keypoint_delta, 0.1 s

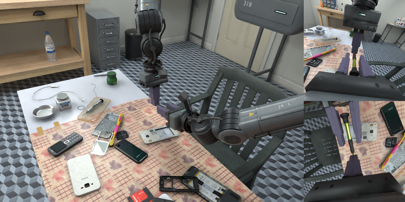R 39 494 727, 12 98 -18, -84 1 -54, 0. L 71 487 676, -52 26 82, 85 0 53, 30. Base. Camera 579, 3 56 83, 100 -5 0

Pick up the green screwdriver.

R500500500500500500500500500 L493504511499500500499500500 B500500500
